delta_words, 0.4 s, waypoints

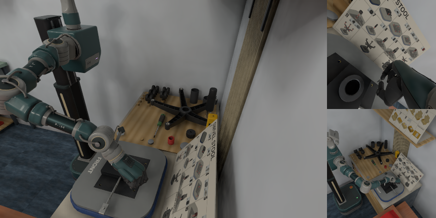R -93 611 387, -3 99 -14, 97 0 -25, 0, tips 17 37 106, 18 57 108, 6 44 64, -10 42 57, -21 41 52. Base. Camera 1429, 1 57 82, 100 -2 0

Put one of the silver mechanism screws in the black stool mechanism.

R down 23 near 3 tipaway 0t500504498i501497498m500500500r499500500l500500500 B500500500
